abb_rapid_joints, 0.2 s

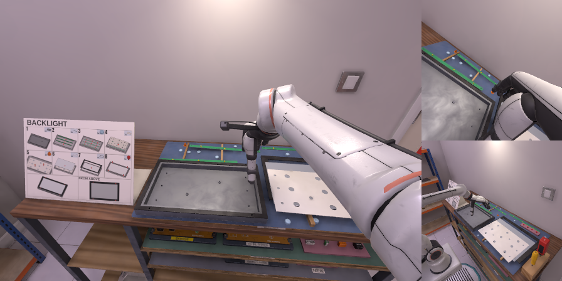R joints -7 -17 114 -21 54 -4, 535 66 158, 0 0 -100, 100 0 0, 136, tips 21 -16 175, 30 148 177, 6 149 178, -18 150 173, -40 147 146. Torso joints 339. Base. Head 4 34. Camera 29 163 575, 83 6 -55, 7 -100 0
MoveAbsJ [-7.4,-17.3,114.1,-20.5,54.4,-4.3], vmax, fine, tool0;
g_MoveTo 136.3;
Set_thumb [21.3,-15.6,175.3];
Set_index [29.9,148.5,177.0];
Set_middle [5.7,149.2,177.9];
Set_ring [-17.8,149.7,172.7];
Set_little [-39.9,147.0,145.9];
Set_torso [339.3];
Set_base [0.0,0.0,0.0];
Set_head [4.1,33.6];

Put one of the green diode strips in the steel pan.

MoveAbsJ [-7.3,-17.4,112.8,-20.9,56.1,-5.1], vmax, fine, tool0;
Set_thumb [21.2,-15.5,175.3];
Set_index [29.9,148.4,177.0];
Set_middle [5.6,149.1,178.0];
Set_torso [316.6];
